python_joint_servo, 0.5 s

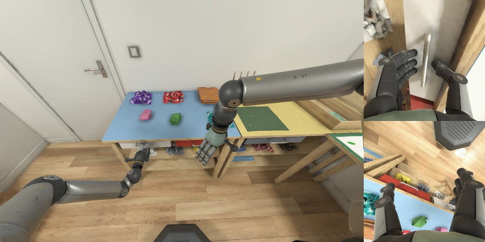R joints 117 34 -117 121 -70 14 48, 451 -154 925, 0 0 -100, -59 81 0, 126, tips 0 -75 145, 23 74 147, 0 74 147, -23 74 147. L joints 46 39 -115 80 60 -37 -110, 638 244 699, 97 -1 -24, 24 1 97, 30, tips 0 24 145, 23 -23 147, 0 -23 146, -23 -23 147. Torso joints 681. Base. Camera 137 -2 1413, 73 -2 -69, -3 -100 0
right.servo_j([2.045, 0.594, -2.035, 2.104, -1.218, 0.239, 0.833])
right.gripper.move(0.126)
right.move_thumb(0.000, -0.075, 0.145)
right.move_index(0.023, 0.074, 0.147)
right.move_middle(0.000, 0.074, 0.147)
right.move_ring(-0.023, 0.074, 0.147)
left.servo_j([0.800, 0.678, -2.002, 1.392, 1.049, -0.646, -1.911])
left.gripper.move(0.030)
left.move_thumb(0.000, 0.024, 0.145)
left.move_index(0.023, -0.023, 0.147)
left.move_middle(0.000, -0.023, 0.146)
left.move_ring(-0.023, -0.023, 0.147)
torso.move(0.681)
base.move(0.000, 0.000, 0.000)

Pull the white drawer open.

right.move_thumb(0.000, -0.076, 0.145)
left.gripper.move(0.011)
left.move_thumb(0.000, 0.014, 0.145)
left.move_index(0.023, -0.014, 0.147)
left.move_middle(0.000, -0.014, 0.147)
left.move_ring(-0.023, -0.013, 0.147)
